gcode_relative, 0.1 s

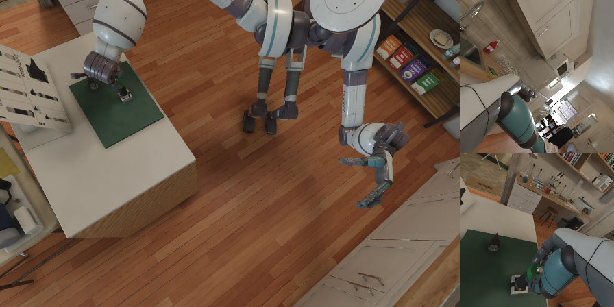R 341 -850 144, 1 -1 -100, -99 -17 0, 30, tips 21 32 153, 30 83 154, 6 81 154. L 791 32 360, 29 -95 -5, -95 -29 -11, 119, tips 21 13 152, 30 -130 154, 6 -130 154. Base. Camera 971 -439 1070, -33 9 -94, -3 99 11

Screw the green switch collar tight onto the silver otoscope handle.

T1 G91 G1 X0.0 Y0.0 Z0.0 A0.0 B0.0 C0.0 S14.6
